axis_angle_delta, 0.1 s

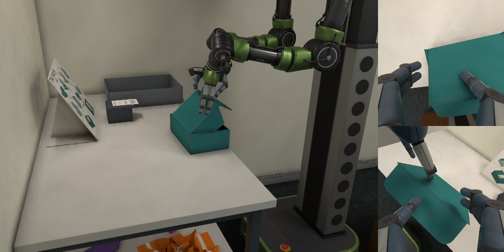R 491 -26 995, 63 40 -66, 70 -67 26, 75, tips 0 -47 146, 12 45 146, -12 46 147. L 544 91 966, 26 1 -97, -23 -97 -7, 77, tips 0 48 146, 12 -46 147, -12 -46 147. Base. Camera 933 1227 1375, -26 -89 -38, -96 28 0

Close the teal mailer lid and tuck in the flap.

right position: 0.0 0.5 -1.8; rotation: -0.34 -0.34 0.88 2.3; gripper: 7.5; thumb: 0.0 0.0 0.0; index: 0.0 0.0 0.0; middle: 0.0 -0.1 0.0
left position: 0.8 -0.1 0.1; rotation: -0.85 0.30 0.44 1.1; thumb: 0.0 0.0 0.0; index: 0.0 0.0 0.0
base: 0.0 0.0 0.0
